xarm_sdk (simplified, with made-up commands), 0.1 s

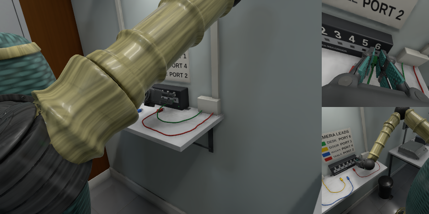R 694 147 74, 90 6 -42, 6 -100 0, 15. Camera 41 -528 400, 62 69 -36, 71 -69 -11
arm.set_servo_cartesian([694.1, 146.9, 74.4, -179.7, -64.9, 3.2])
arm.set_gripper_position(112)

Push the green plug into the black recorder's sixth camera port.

arm.set_servo_cartesian([702.9, 147.0, 74.4, -179.7, -64.9, 3.2])
arm.set_gripper_position(0)
